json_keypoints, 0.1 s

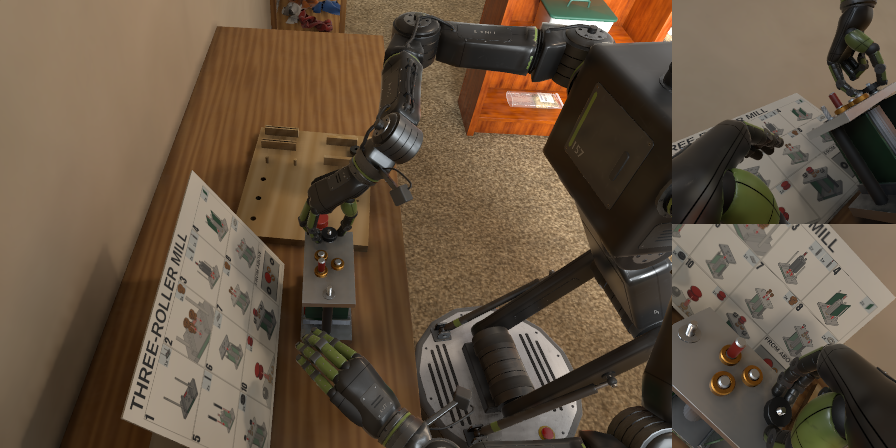R 552 -21 159, 1 0 -100, 100 5 1, 28, tips 15 25 124, 24 68 126, 6 67 125, -10 40 65, -21 40 59. L 581 208 107, 44 -67 -60, -42 43 -80, 96, tips 15 12 123, 21 -106 124, 4 -106 125, -13 -107 122, -28 -104 102. Base. Camera 668 555 839, -14 -65 -74, -99 16 5
{"right": {"points": [551.0, -20.6, 279.1, 528.4, -22.3, 158.9, 575.9, -20.1, 159.3], "thumb": [14.8, 25.0, 124.1], "index": [24.1, 67.5, 125.6], "middle": [6.4, 67.5, 124.9], "ring": [-9.6, 40.1, 65.5], "little": [-21.2, 39.6, 59.0]}, "left": {"points": [528.9, 288.4, 178.0, 557.3, 232.7, 60.2, 605.7, 182.4, 152.8], "thumb": [15.0, 12.0, 123.1], "index": [21.1, -105.7, 124.2], "middle": [4.0, -106.2, 125.3], "ring": [-12.5, -106.9, 121.5], "little": [-28.1, -104.4, 102.2]}, "base": [0.0, 0.0, 0.000]}

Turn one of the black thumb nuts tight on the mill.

{"right": {"points": [550.7, -21.8, 279.3, 537.4, -22.7, 159.2, 566.2, -21.5, 159.4], "thumb": [16.8, 45.0, 118.1], "index": [22.1, 58.5, 122.6], "middle": [5.4, 59.5, 121.9], "ring": [-9.6, 41.1, 63.5], "little": [-21.2, 39.6, 57.0]}, "left": {"points": [528.4, 287.5, 178.3, 556.7, 232.0, 60.4, 605.2, 181.6, 153.0], "thumb": [15.0, 11.9, 123.1], "index": [21.1, -105.6, 124.2]}, "base": [0.0, -0.1, 0.000]}
